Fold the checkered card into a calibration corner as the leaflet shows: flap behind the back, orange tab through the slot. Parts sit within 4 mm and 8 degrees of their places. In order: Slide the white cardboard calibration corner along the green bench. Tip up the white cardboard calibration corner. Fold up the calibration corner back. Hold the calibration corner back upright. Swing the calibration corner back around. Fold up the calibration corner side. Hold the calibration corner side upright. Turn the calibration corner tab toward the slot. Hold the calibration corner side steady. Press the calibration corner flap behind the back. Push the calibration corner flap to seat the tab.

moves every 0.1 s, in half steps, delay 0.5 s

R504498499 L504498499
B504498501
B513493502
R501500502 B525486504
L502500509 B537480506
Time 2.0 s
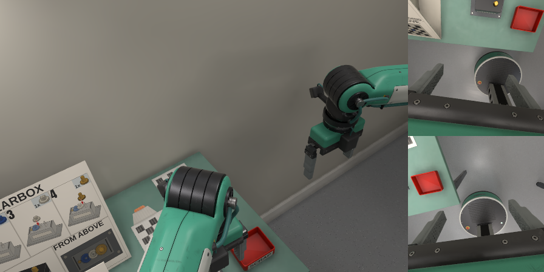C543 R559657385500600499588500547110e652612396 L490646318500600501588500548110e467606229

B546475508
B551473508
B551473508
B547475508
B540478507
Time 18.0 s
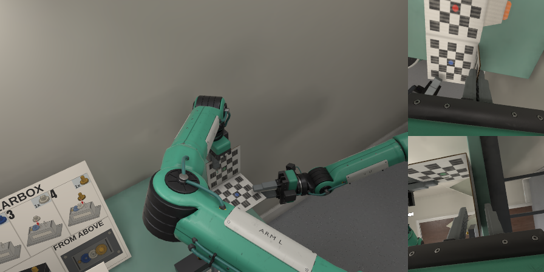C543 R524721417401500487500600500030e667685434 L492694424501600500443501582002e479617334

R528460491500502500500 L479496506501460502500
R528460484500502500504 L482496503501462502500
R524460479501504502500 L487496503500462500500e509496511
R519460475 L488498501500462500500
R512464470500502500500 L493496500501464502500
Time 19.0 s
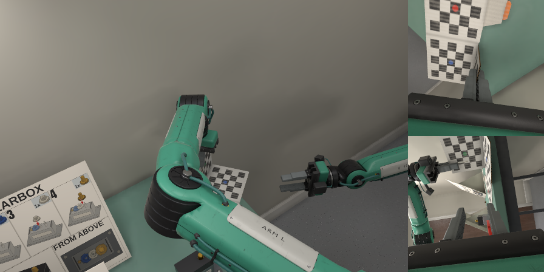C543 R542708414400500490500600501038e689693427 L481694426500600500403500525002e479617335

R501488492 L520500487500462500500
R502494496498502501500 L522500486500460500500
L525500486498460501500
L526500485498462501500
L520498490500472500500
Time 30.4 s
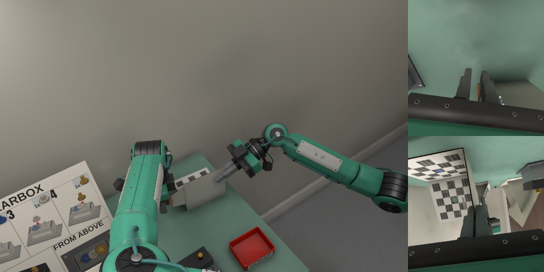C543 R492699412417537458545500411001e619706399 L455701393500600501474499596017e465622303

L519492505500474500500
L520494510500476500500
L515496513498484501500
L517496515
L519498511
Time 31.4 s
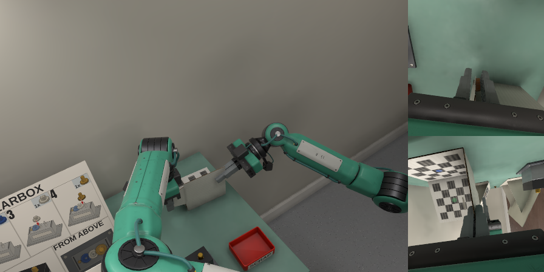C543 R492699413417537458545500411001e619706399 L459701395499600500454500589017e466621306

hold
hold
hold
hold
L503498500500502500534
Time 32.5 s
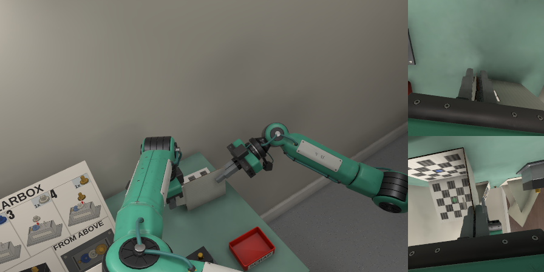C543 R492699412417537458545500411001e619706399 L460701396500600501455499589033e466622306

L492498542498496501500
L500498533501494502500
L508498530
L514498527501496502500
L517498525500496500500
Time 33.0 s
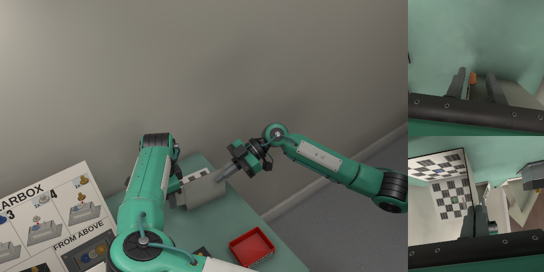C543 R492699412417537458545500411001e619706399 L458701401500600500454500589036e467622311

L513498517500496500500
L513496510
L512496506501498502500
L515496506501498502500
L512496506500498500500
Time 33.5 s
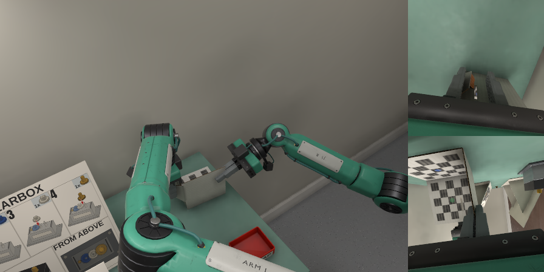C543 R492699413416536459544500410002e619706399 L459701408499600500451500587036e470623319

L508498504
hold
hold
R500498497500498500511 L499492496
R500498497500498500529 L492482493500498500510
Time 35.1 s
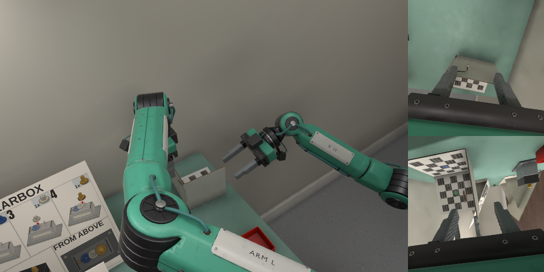C543 R507691420417537459544500410062e629708405 L458675412500600501449499586065e473612320

hold
hold
R504498499
hold
hold
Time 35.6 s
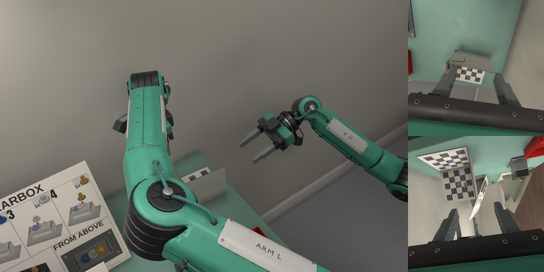C543 R516685424417537458545500411062e634708408 L457667414500600500449499586065e474609322

hold
hold
hold
hold
hold
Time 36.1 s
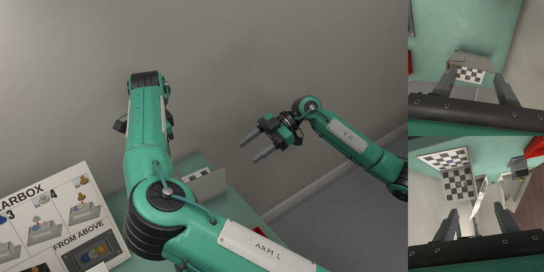C543 R516685424417536458545500411062e634708408 L457667414500600500449499586065e474609322

hold
hold
hold
hold
hold
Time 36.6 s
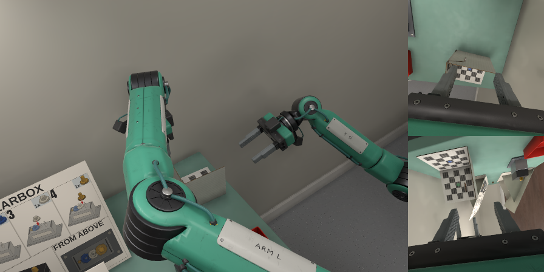C543 R516685424417537458545500411062e634708408 L457667414500600500449499586065e474609322

done
